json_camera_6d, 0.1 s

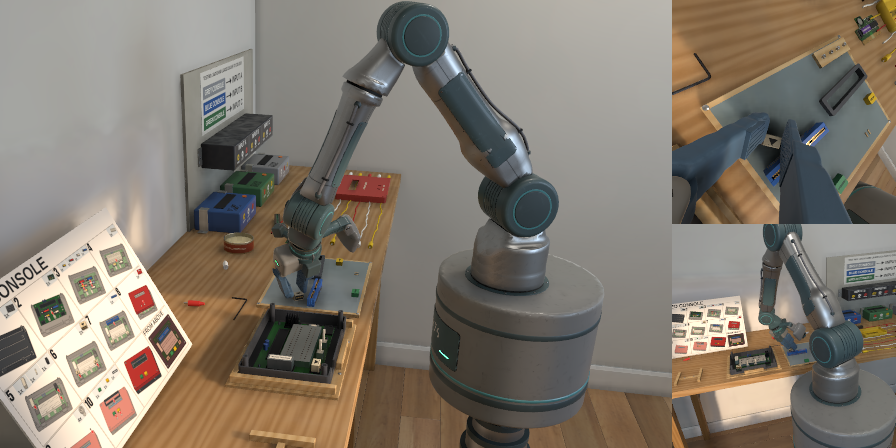R -80 134 1452, -12 61 78, 86 -34 39, 20. Base. Camera 660, 4 -94 -35
{"arm": {"position": [-0.080, 0.134, 1.452], "rotation": [-0.499, -0.719, 0.485, 0.859, -0.335, 0.387], "gripper": 0.020}, "base": [0.000, 0.000, 0.000]}

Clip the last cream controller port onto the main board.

{"arm": {"position": [-0.080, 0.131, 1.451], "rotation": [-0.498, -0.719, 0.485, 0.859, -0.334, 0.387], "gripper": 0.017}, "base": [0.000, 0.000, 0.000]}
